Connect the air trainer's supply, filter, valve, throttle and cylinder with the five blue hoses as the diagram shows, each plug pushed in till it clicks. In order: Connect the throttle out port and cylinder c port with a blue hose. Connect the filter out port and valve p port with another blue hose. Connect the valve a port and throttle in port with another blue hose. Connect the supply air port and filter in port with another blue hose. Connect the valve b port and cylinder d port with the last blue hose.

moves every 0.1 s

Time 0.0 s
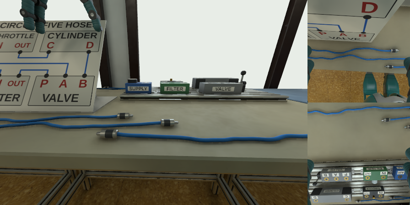C517 R534459306501600499400501500126t500425646i512574647m488574647e599419276 L447476321500600500600500499126t500575645i512426647m488426647e388430276

hold
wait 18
R500497500e500503504 L500497500e499502502
R500490499e500506511 L500490499e499504505
R500483498501500500500e500504513 L500482500501500500500e499500506
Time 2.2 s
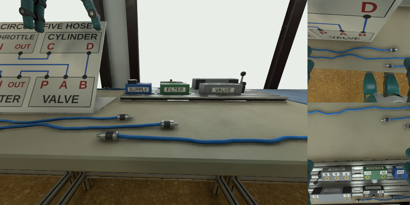C517 R534458306501600500400501500126t500425646i512574647m488574647e599422278 L447475320500600500600500499126t500575645i512426647m488426647e388433277

R500476499e498498512 L500475500e500495505
R500471498e495493510 L500470499501500500500e502491505
R500473498e495489506 L500473499e503487502
R500477499e496487502 L499477499e503485500
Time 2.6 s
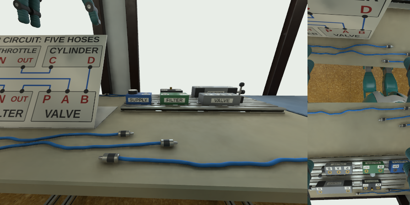C517 R534456304500600501400500500126t500425646i512574647m488574647e598429280 L447474319500600502600500499126t500575645i512426647m488426647e388439277

R500480500e496487500 L500480499e502484499
R500481500501500500500e496487499 L500480500501500500500e503484498
R500483500e496489499 L500483500e503487498
R500487500e496491499 L500486500e504490498
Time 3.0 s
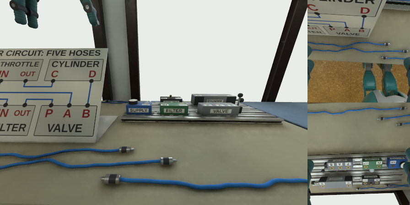C517 R534458302500600502400500500126t500425646i512574647m488574647e596434279 L447475317500600502600500499126t500575645i512426647m488426647e390443275

R500489500499500500500e496492498 L500489501499500500500e504491498
R500491502e497488494 L500492501e505490496
R500498504498500500500e498490494 L500498502499500500500e505496498
R500505503e499499499 L500505502498500500500e503504502
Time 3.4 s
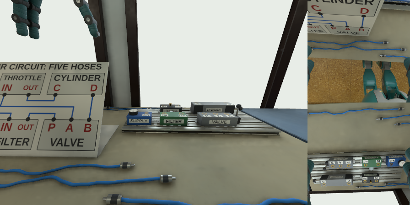C517 R534464302500600500400500500126t500425646i512574647m488574647e595440275 L447482317500600501600500499126t500575645i512426647m488426647e391450272

L500507502e501507504
R500498501
hold
hold
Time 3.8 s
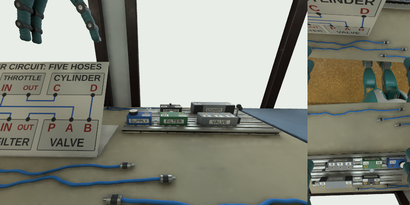C517 R534465303500600499400500500126t500425646i512574647m488574647e595440276 L447483317500600500600500499126t500575645i512426647m488426647e392451273

hold
R501501501501501499500
R503503503503502499500
R504504504505503498500e504497496
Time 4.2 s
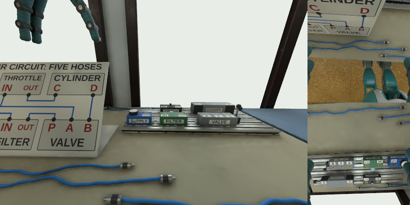C517 R535466303501600501400501502126t500425646i512574647m488574647e595440276 L447483317500600500600500499126t500575645i512426647m488426647e392451273

R506506505506505497500e507495493
R508508508508506497500e509494491
R511511510510507497500e512496490
R513512511512507497500e513496489
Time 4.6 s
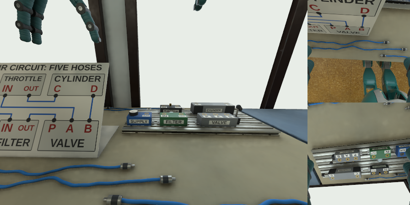C517 R538470307506599513401505511126t500425646i512574647m488574647e599439272 L447483317500600500600500499126t500575645i512426647m488426647e392451273

R516514511513508496500e515496487
R519514511515508496500e515493484
R520515511516506497500e518494481
R521518510516505498500e519496480
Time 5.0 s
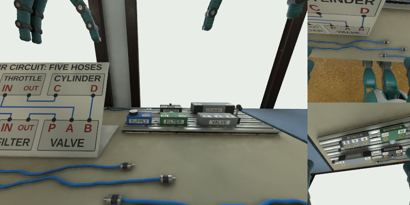C517 R545476312513594530403506522126t500425646i512574647m488574647e606437266 L447483317500600500600500499126t500575645i512426647m488426647e392451273

R522518509516503498500e521496477
R520519509517500499500e521497476
R513516509519494501500e520498473
R502513511519486501500e518500476
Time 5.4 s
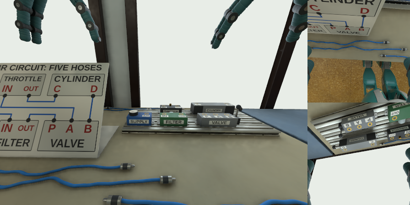C517 R554485317513582556403500523126t500425646i512574647m488574647e615436255 L447483317500600500600500499126t500575645i512426647m488426647e392451273

R489504516519478499500e512501483
R476494520520471496500e508501489
R465483521523465491500e503498494
R456474520525461486500e500497499
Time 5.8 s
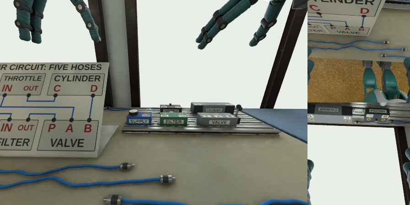C517 R544483326487560579402505481126t500425646i512574647m488574647e619435250 L447483317500600500600500499126t500575645i512426647m488426647e392451273

R450471517528458481500e497500505
R447469512531457477500e496500507
R445468504535456473500e493497508
R446475495537456470500e491498510
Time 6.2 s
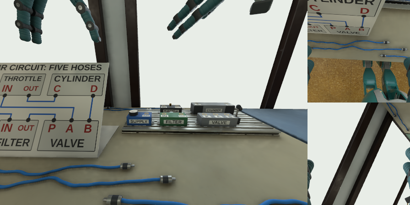C517 R520469330449533579440552439126t500425646i512574647m488574647e616434253 L447483317500600500600500499126t500575645i512426647m488426647e392451273

R448482487540457469500e491498511
R453491480542458468500e490499512
R459500474542459467500e491498511
R468514471542460467500
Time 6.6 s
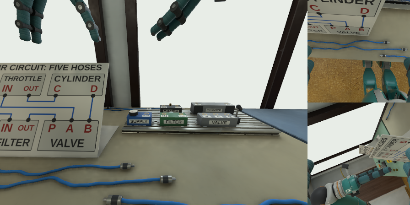C517 R498465320417525551511595472126t500425646i512574647m488574647e611433258 L447483317500600500600500499126t500575645i512426647m488426647e392451273

R476521470542459469500
R486531472539460469500
R497537475537461469500
R506540479536461470500
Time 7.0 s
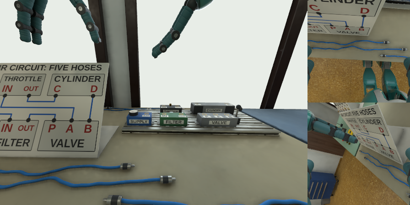C517 R492479307412544516546574549126t500425646i512574647m488574647e606432262 L447483317500600500600500499126t500575645i512426647m488426647e392451273

R515542484533461471500
R522542489529462471500
R528539495525464472500
R533536500522466473500e488496507
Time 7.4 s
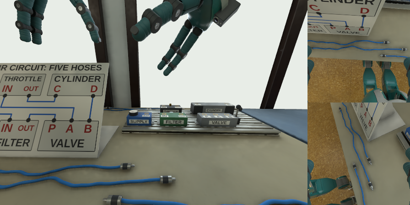C517 R500495301430571499528529592126t500425646i512574647m488574647e602433266 L447483317500600500600500499126t500575645i512426647m488426647e392451273

R536531504519468474500
R537525507516470476500
R537520510513473477500
R535516511510476478500
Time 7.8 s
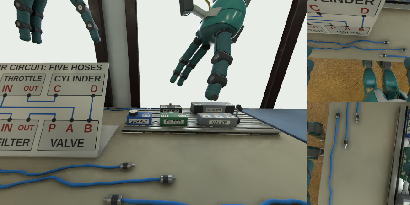C517 R519510304466594496479497598126t500425646i512574647m488574647e599431268 L447483317500600500600500499126t500575645i512426647m488426647e392451273

R532511512508479480500
R528507511506482482500
R525504510505485484500
R521502508504488487500e497500502
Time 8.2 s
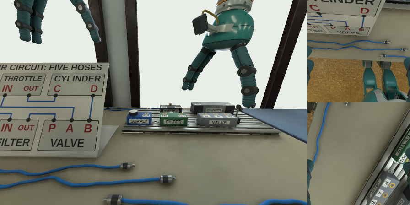C517 R533513310493600500451496587126t500425646i512574647m488574647e595430270 L447483317500600500600500499126t500575645i512426647m488426647e392451273

R516501507503491490500e498501502
R512501505502493493500e499502502
R507500503501496495500e498501502
R503500501e497499501
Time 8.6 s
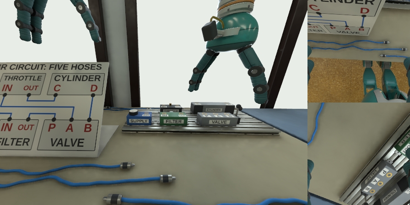C517 R539514312504600503442500581126t500425646i512574647m488574647e595431271 L447483317500600500600500499126t500575645i512426647m488426647e392451273

Re499498499
hold
hold
hold
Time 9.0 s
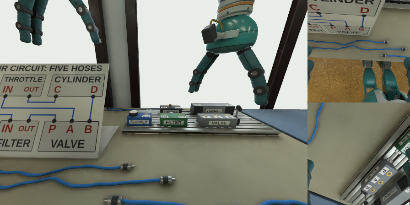C517 R539515312505600504441500581126t500425646i512574647m488574647e594431271 L447484317500600500600500499126t500575645i512426647m488426647e392451273

hold
R500499500
R500499500
hold
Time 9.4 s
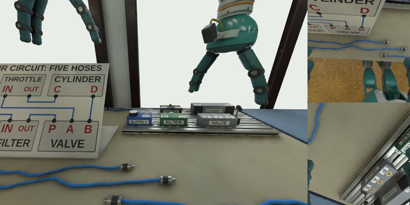C517 R539514312505600504442500581126t500425646i512574647m488574647e594431271 L447483317500600500600500499126t500575645i512426647m488426647e392451273

hold
Rt500502500i500499500m500499500 L500503500502504500500t500498500i500502500m500502500
Rt500510500i500490500m500490500 L501507500504509500500t500490500i500510500m500510500e494497495
Rt500512500i500488500m500488500 L499505499504513500500t500488500i500512500m500512500e493491492
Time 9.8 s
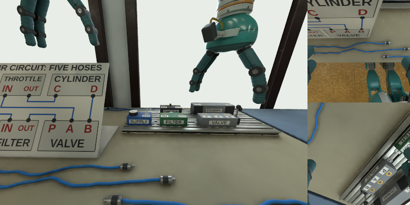C517 R539514312505600503442500581120t500431646i512568647m488568647e595431271 L447485317500600503599500490120t500569646i512432647m488432647e391450272

Rt500511500i500489500m500489500 L497499498502516500500t500489500i500511500m500511500e493490491
Rt500508499i500490499m500490499 L496490496500517500500t500492500i500511500m500511500
Rt500506500i500489500m500489500 L495483492497517501500t500494500i500511500m500511500e500489495
Rt500506500i500489500m500489500 L497476485496517501500t500494500i500511500m500511500e502479492
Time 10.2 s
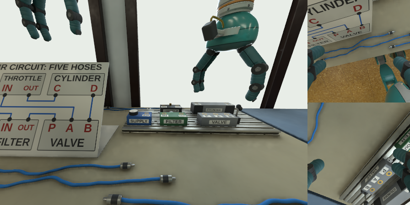C517 R539513312505600504442500581096t500441646i512554647m488554647e595431271 L445479314501600502593500464096t500559646i512446647m488446647e389446269

R500500500t500506500i500488500m500488500 L500474478495517502500t500494500i500511500m500511500e503473489
Rt500507500i500489497m500489497 L501483478496515502500t500493499i500511496m500511496e501480490
Rt500508499i500489492m500489492 L502492483498513501500t500493499i500511492m500511492e499486491
Rt500508500i500488486m500488486 L500498490498511501500t500492500i500512487m500512487
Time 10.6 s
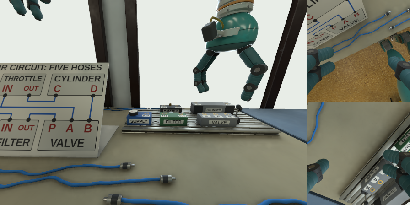C517 R539514312505600504442500581077t500448646i512542644m488542644e595431271 L445473306498600498584500446076t500552645i512458644m488458644e389437264

Rt500509497i500488486m500488486 L499498495499508501500t500491497i500512487m500512487
Rt500509494i500489491m500489491 Lt500491494i500511491m500511491
Rt500509491i500489496m500489496 L500500500500501500500t500491491i500511496m500511496
Rt500511487i500493499m500493499 Lt500489488i500510499m500510499
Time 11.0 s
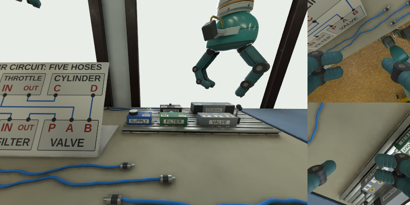C517 R539513312505600504442500581048t500461639i512526631m488526631e595431271 L445472305497600497580500440049t500539639i512474631m488474631e389436264

Rt500511490i500495500m500495500 Lt500489489i500506499m500506499
Rt500509493i500495500m500495500 Lt500491493i500505500m500505500
Rt500507497 Lt500493497
Rt500505499 Lt500494499i500502500m500502500
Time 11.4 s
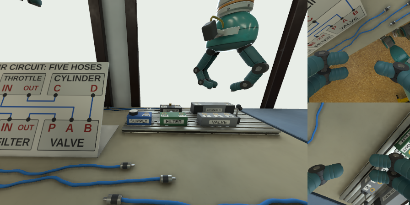C517 R539513312505600504442500581032t500472629i512521631m488521631e595431271 L445472305497600497580500440031t500528629i512479631m488479631e389436264

R500501500t500505500 Lt500495500
Rt500504500
Rt500507498i500496498m500496498 Lt500495498i500504498m500504498
Rt500501500i500499500m500499500 Lt500499499i500501499m500501499
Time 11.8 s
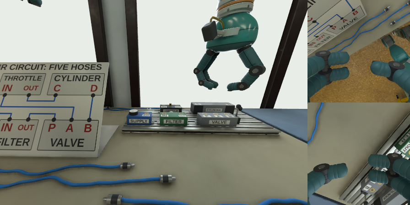C517 R539514312505600504442500581024t500478629i512519630m488519630e595431271 L445472305497600497580500440024t500523629i512481630m488481630e389436264

Rt500505498i500496498m500496498 Lt500496498i500504498m500504498
Rt500500501i500502501m500502501 Lt500499501i500498501m500498501 B503500500
B513501500
B526502499
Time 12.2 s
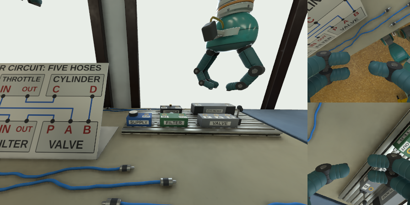C516 R539513312505600504441499581023t500479629i512519630m488519630e595431271 L445472305497600498580501440023t500521629i512481630m488481630e389436264

B539503498
B550504498
B557504498
B559504498
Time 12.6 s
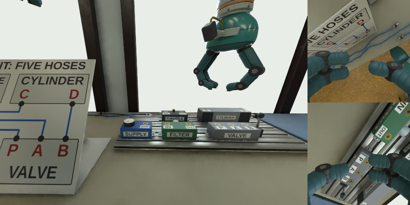C517 R539514312505600504442500581024t500479629i512520631m488520631e595431271 L445472305497600497580500440024t500521629i512480631m488480631e389436264

B559504498
B555504498
B548503499
B538503499
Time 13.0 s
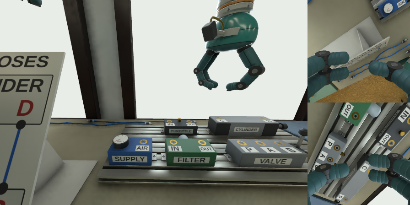C517 R539514312505600503442500581024t500479629i512520631m488520631e595431268 L445473305497600497580500440024t500521629i512480631m488480631e389436261

B525502499
L500499496 B512501499
hold
hold
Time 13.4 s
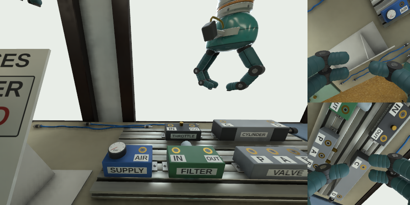C517 R539513312505600504442500581024t500479629i512520631m488520631e595431271 L445472305497600497580500440024t500521629i512480631m488480631e389436264

hold
hold
hold
hold
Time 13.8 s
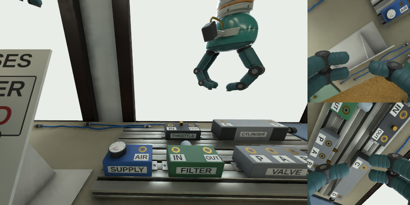C517 R539514312505600503442500581024t500479629i512520631m488520631e595431271 L445473305497600497580500440024t500521629i512480631m488480631e389436264

hold
hold
hold
R500500504500501500500 L501508502502503498500
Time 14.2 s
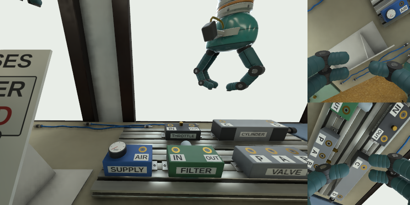C517 R539513313505600504442500581024t500479629i512520631m488520631e595431271 L445473305498600498580500440024t500521629i512480631m488480631e389436264

R500501508500502500500 L501517505504507497500
R501507516500505500500 L501528511504512497500
R501512524500508500500 L501538517503515497500
R501516528500509500500 L499543520501516498500
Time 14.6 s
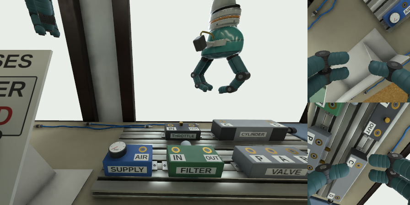C517 R539516319505600503448500585024t500479629i512520631m488520631e592434274 L446484310502600502569500428024t500521629i512480631m488480631e386442265

R501517528500510500500 L498543522500516500500
R501517526501510499500 L496543522499516502500e505517512
R501518524501509499500 L495543522498516503500e507517513
R501518522501509499500 L495543522498515504500e510518515
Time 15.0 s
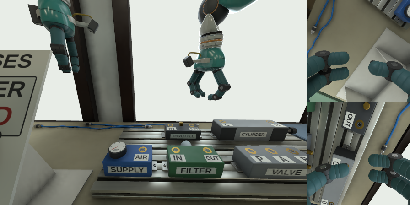C517 R539525332507600502463501593024t500479629i512520631m488520631e586440280 L444506320499600499547500412024t500521629i512480631m488480631e388451270

R502519522501510499500 L495544522498515505500e512519516
R502518522501511499500 L496543522499515505500
R503520521501511499500 L497543522499516504500
R503521522501512499500e483517510 L500543521500516502500
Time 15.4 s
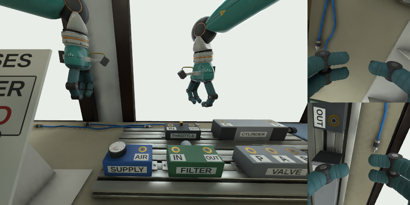C517 R540533341508600501476501597024t500479629i512520631m488520631e579448285 L442523329493600498527500404024t500521629i512480631m488480631e394460277

R504522522501514499500 L502543520500516501500
R504521519501513499500 L503539516501514500500
R505520515500511499500 L504534511501513501500
R504516511500507500500 L503526506501510501500
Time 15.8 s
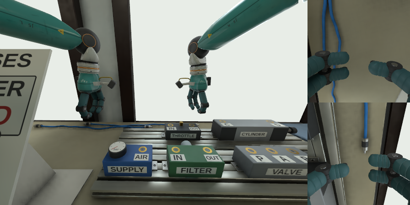C517 R542543350510599499497501600024t500479629i512520631m488520631e572457289 L443542336491600499503500400024t500521629i512480631m488480631e399469281

R503513507501505500500 L502518502500507501500
L501508501500504501500
L500503500
R500500500
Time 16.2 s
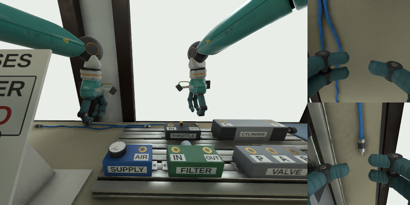C517 R543545351510599500500500600024t500479629i512520631m488520631e571460290 L443545337490599500498500400024t500521629i512480631m488480631e400471282

hold
R500503501
R497516504500501500500
R494531506500502500500
